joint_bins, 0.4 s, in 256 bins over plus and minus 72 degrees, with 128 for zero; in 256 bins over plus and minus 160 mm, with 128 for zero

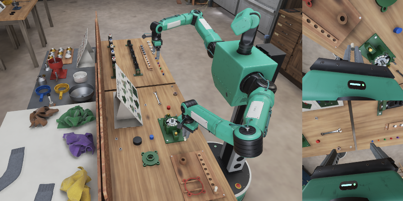R joints 1 102 4 114 103 -89 25, 436 -504 294, 0 0 -100, 0 -100 0, 110. L joints 98 51 -113 129 -96 74 -70, 429 203 135, 0 1 -100, 52 -86 -1, 13. Torso joints 697. Base. Camera 818 1016 1083, -17 -76 -62, -98 22 1

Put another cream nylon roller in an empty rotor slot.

129 128 128 128 128 128 128 255 128 103 135 116 136 130 133 0 126 128 128 128
